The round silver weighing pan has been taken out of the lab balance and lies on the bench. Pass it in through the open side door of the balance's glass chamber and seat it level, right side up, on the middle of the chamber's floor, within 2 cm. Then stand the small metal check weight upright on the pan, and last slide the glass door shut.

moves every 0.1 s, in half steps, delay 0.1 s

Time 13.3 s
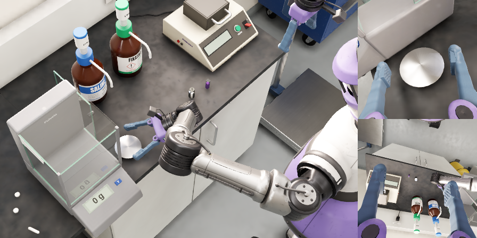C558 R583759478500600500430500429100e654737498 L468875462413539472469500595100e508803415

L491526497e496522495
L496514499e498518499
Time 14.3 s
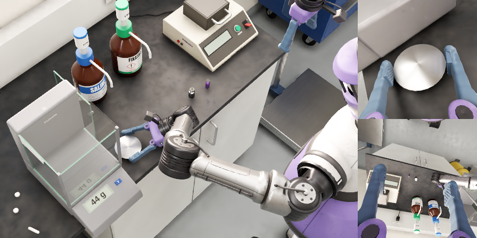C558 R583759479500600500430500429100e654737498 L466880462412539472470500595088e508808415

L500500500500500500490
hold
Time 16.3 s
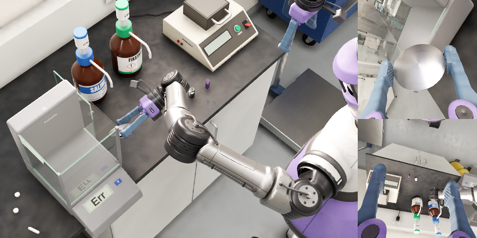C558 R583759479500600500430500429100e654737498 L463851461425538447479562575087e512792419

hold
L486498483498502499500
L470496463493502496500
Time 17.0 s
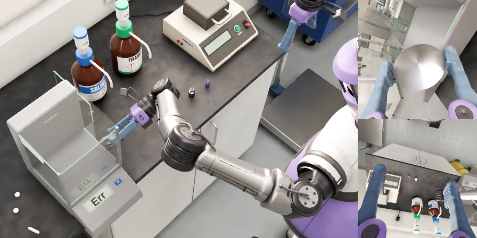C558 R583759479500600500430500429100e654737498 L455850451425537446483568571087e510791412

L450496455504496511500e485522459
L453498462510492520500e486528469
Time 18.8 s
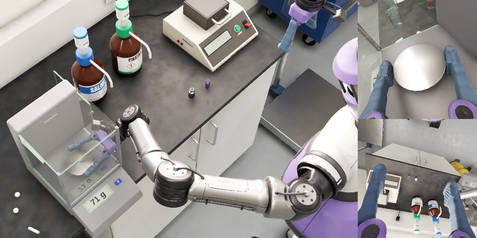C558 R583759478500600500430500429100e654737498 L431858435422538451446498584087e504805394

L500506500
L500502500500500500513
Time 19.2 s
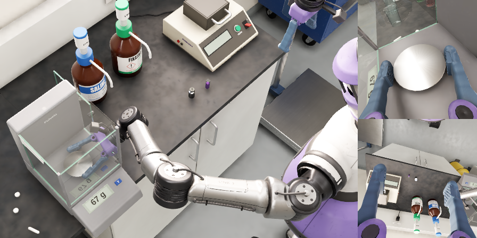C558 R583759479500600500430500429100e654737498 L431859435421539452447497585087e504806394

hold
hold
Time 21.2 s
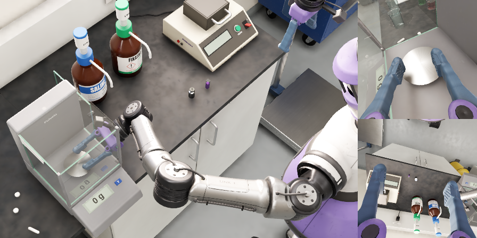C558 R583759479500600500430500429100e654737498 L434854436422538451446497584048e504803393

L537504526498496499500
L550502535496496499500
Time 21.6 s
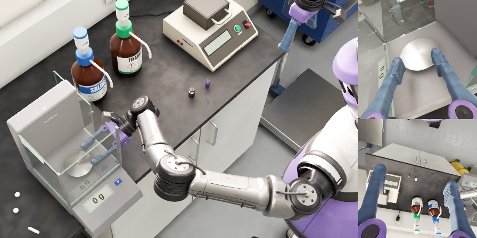C558 R583759479500600500430500429100e654737498 L443854442423538449445500583048e505802400

L562506544496504499500
L566506551496508499500
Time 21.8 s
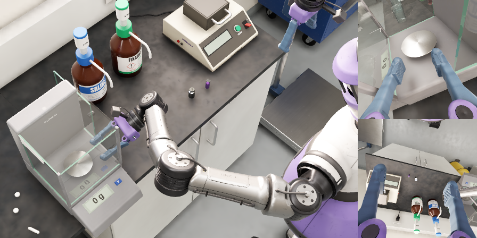C558 R583759478500600500430500429100e654737498 L448854445423538448445502583048e505802401

L571508555498512499500
L577510560499516498500e510496539
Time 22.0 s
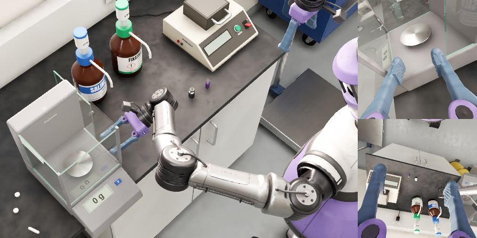C558 R583759479500600500430500429100e654737498 L457855453421537451449503586048e506803407

L579512561499522498500e512492538
L580512563499526498500
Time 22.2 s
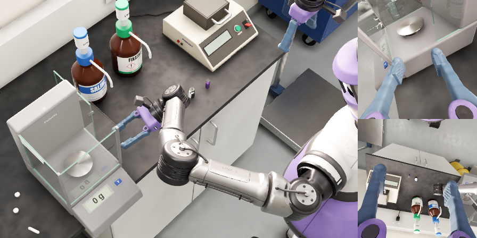C558 R583759479500600500430500429100e654737498 L464856458419537455453504588048e507802409

L580514563500530500500
L580514563500534500500
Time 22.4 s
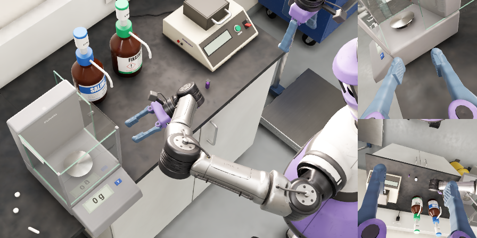C558 R583759479500600500430500429100e654738497 L473858465415538463462504592048e508802414

L580514563502536499500
L580516561502536499500
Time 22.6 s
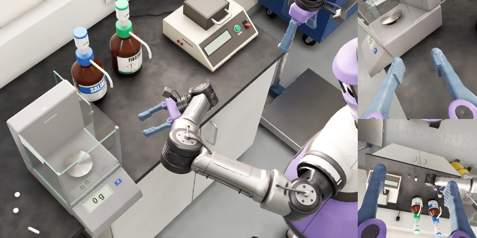C558 R583759479500600500430500429100e654737497 L482859472411537475475504597048e509802417

L580518561502536499500
L577516560502536499500e518498538
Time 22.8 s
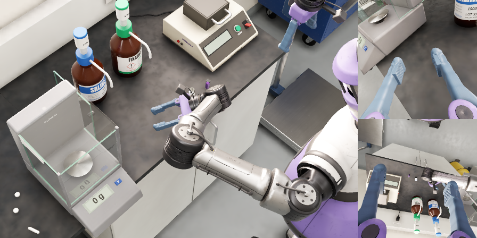C558 R583759479500600500430500429100e654737497 L491861479408538488488503599048e511803421

L575516559502536499500
L575516559502536499500
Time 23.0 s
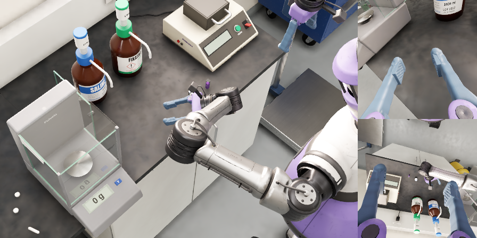C558 R583759479500600500430500429100e654737497 L500863485407538501502503600048e513803426

L573518559502536499500
L571518562502534499500
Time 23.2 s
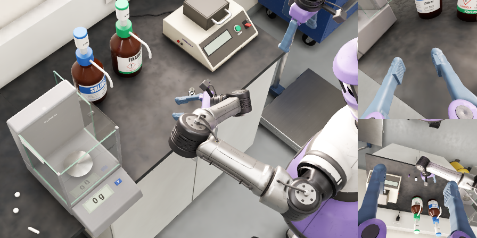C558 R583759479500600500430500429100e654737498 L508865492408538514516502599048e515804430

L566520559502534499500e524506537
L557520556502530499500e520504530
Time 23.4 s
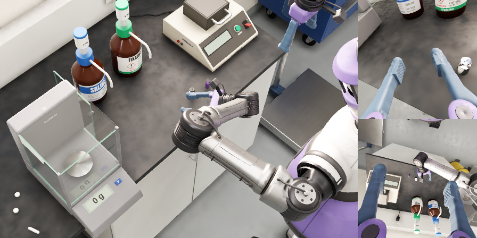C558 R583759479500600500430500429100e654737498 L516867499411538526529501596048e518805434

L546518549502526499500e518506526
L536516537502520499500
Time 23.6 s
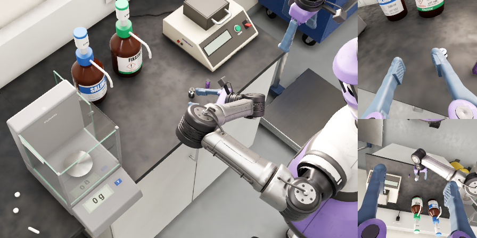C558 R583759479500600500430500429100e654737498 L523869505415537537540501592048e520805438

L527510527500514500500
L513506515500508500500
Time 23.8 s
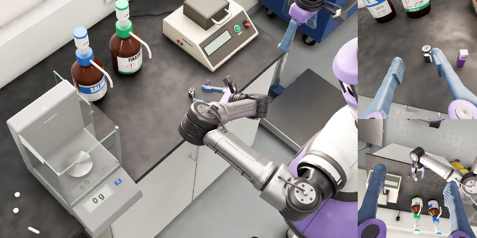C558 R583759479500600500430500429100e654737498 L527871509418537544547500588048e522806441

hold
hold
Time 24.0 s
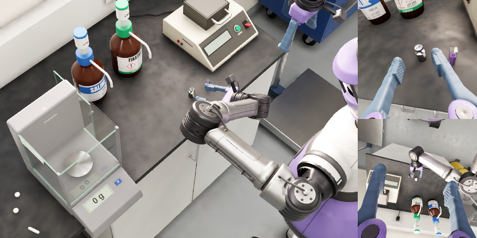C558 R583759479500600500430500429100e654737498 L529871511420537547550500586048e523807442

hold
L488510508
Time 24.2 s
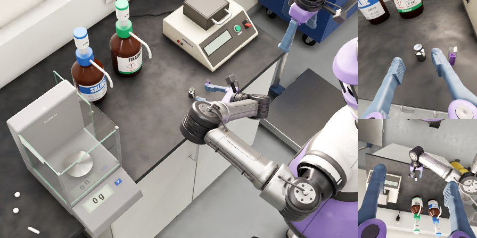C558 R583759479500600500430500429100e654737498 L529871511420537547550500586048e523807442

L474520516
L469526520
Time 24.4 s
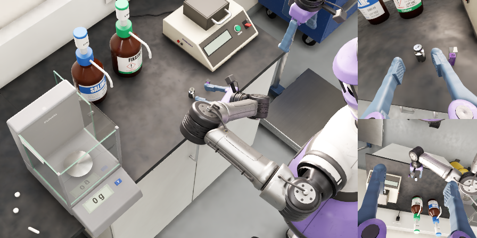C558 R583759479500600500430500429100e654737498 L528872512420537547550500586048e522807441

L469526520
L476522516
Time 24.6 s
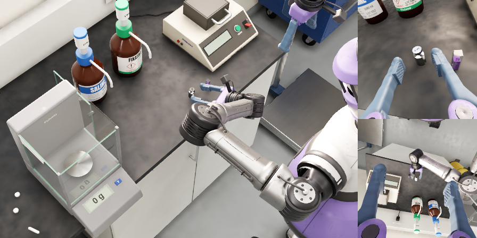C558 R583759479500600500430500429100e654737498 L524875514420537546550500587048e522809441

L482516510500502500460
L489508505500500500460
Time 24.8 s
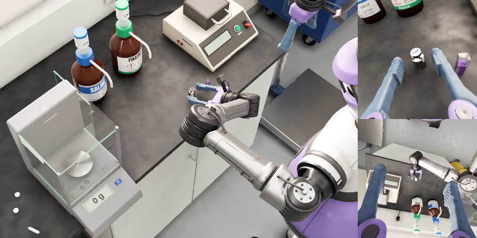C558 R583759479500600500430500429100e654737498 L521878516420537547550500586048e522811441

L496502501500500500460
L500500500500500500460
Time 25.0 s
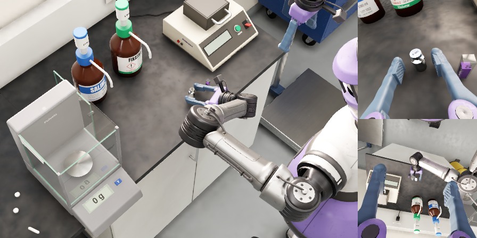C558 R583759479500600500430500429100e654737498 L520879517420537547550500586045e522812441

L500500500500500500476
hold
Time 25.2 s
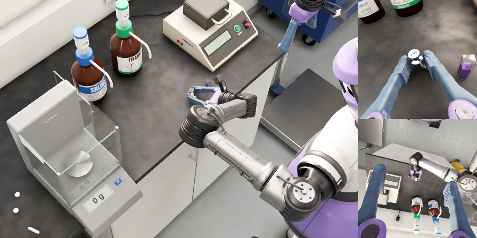C558 R583759479500600500430500429100e654737498 L520879517420537547550500586021e522812441

hold
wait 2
L488492487500494500500e496490495
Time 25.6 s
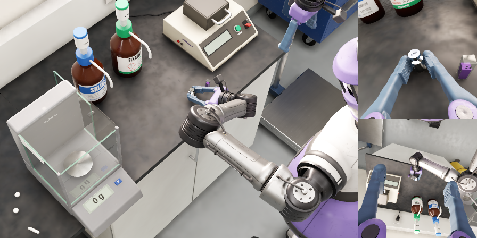C558 R583759479500600500430500429100e654737498 L520879517420537547550500586020e522812441

L473482473500486500500e493486490
L458472458500476500500e485482479
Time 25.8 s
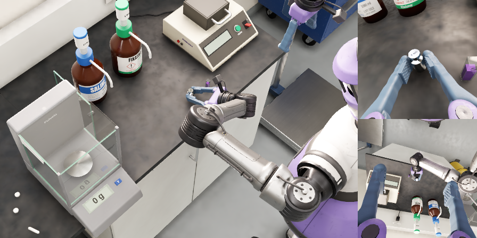C558 R583759479500600500430500429100e654737498 L518878515418537544548500588020e522811441

L448466447502470499500e481482472
L444466440502466499500
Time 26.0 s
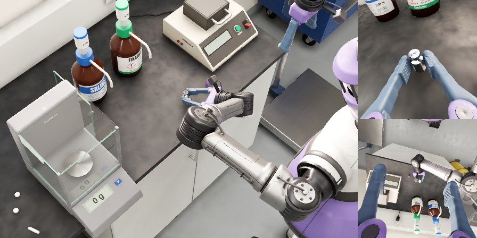C558 R583759479500600500430500429100e654737498 L513874510414537536539500592020e520809439

L441466437501464502500
L439468437501464502500
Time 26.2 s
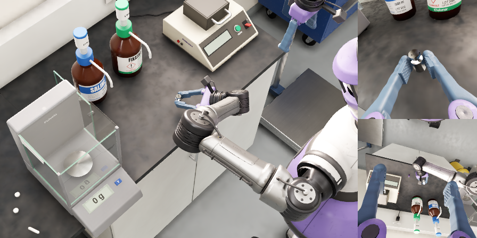C558 R583759479500600500430500429100e654737498 L506871503410537524526499597020e518807435

L439470437501466502500
L438472435500464500500e484486467
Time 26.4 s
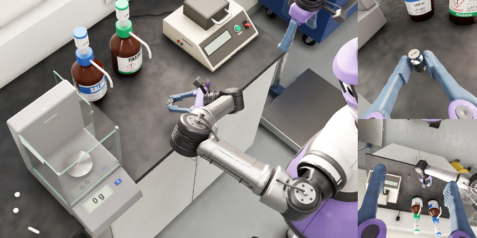C558 R583759479500600500430500429100e654737498 L500867496408537512513499599020e515806431

L438472435500464500500e487484471
L441472437500464500500
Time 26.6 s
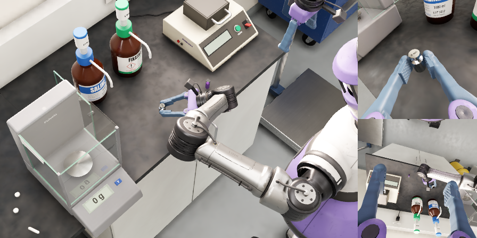C558 R583759479500600500430500429100e654737498 L493864489407537500499499600020e513805427

L441474437502464501500
L441474437502464501500
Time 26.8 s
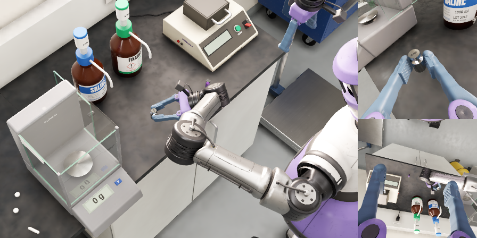C558 R583759479500600500430500429100e654737498 L486861481408537487486499599020e512803424

L441474437500466500500
L441474438500466500500
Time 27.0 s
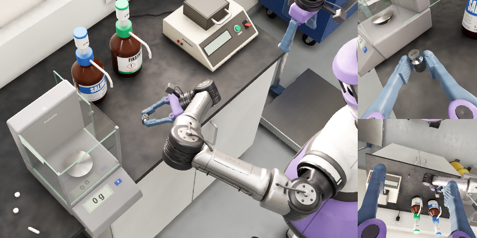C558 R583759479500600500430500429100e654737498 L479858474411537475472498596020e510803420

L444476440500466500500
L450478446500470500500
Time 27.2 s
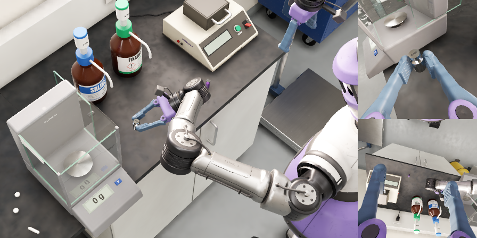C558 R583759479500600500430500429100e654737498 L473856468415537463460498591020e509803416

L457480455501474502500
L465484462501480502500
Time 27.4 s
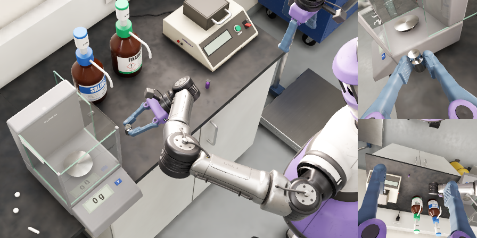C558 R583759479500600500430500429100e654737498 L467853462419537454450498586020e508802413

L475488472500484500500
L487494485
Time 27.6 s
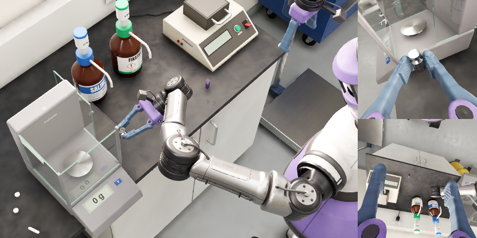C558 R583759479500600500430500429100e654737498 L464852458423537448443497582020e507802412

L497498497
hold
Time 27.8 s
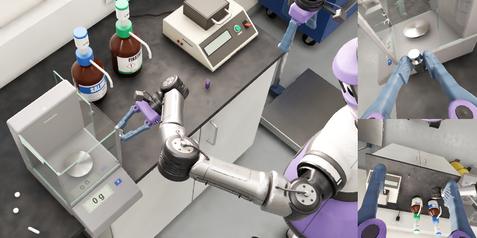C558 R583759479500600500430500429100e654737498 L463851457424537447442498581020e507802411

hold
L478496488e499490490
L452494473499502502500
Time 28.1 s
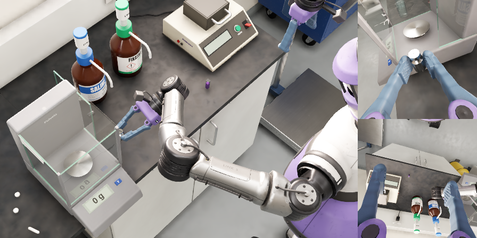C558 R583759479500600500430500429100e654737498 L462851456424537447442498581020e507802410

L433494458499504502500
L424496450498506501500
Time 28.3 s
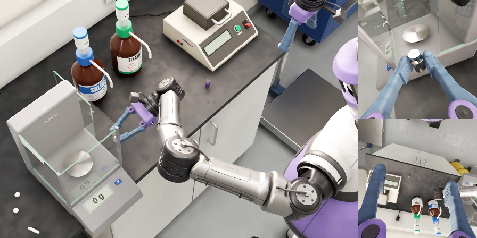C558 R583759479500600500430500429100e654737498 L458850454424537447442497582020e507801409

L423498448
L430502450500506500500
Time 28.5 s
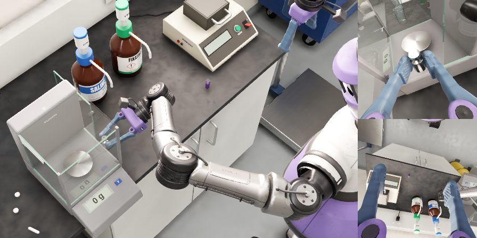C558 R583759479500600500430500429100e654737498 L449850448422536448444498583020e506801404

L442508453
L451510456502504499500
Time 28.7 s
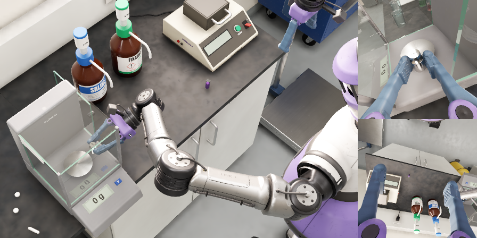C558 R583759479500600500430500429100e654737498 L441850443422536449445498584020e505801399

L463510467502504499500
L473508479
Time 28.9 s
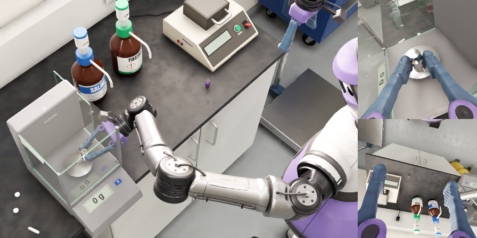C558 R583759478500600500430500429100e654737498 L436852438421537451446498584020e504802395

L487508491
L498510499
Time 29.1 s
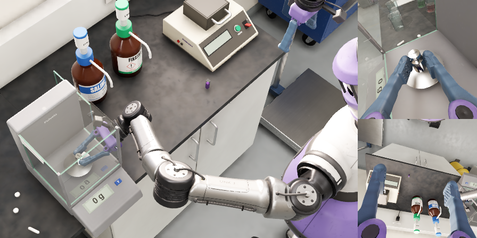C558 R583759478500600500430500429100e654737498 L432853435421537452447497585020e504803393

L500508500
L500504500500500500524
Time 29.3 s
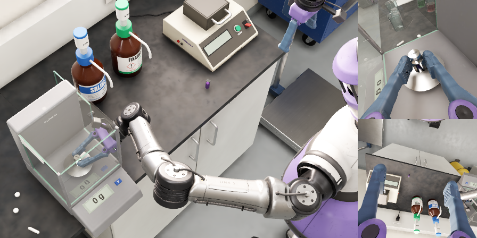C558 R583759479500600500430500429100e654737498 L432854435421537452447497585020e504804393

hold
hold
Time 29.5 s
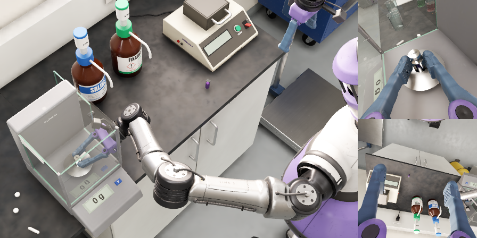C558 R583759479500600500430500429100e654737498 L432854435421537452447497585020e504804393

L500498500
hold
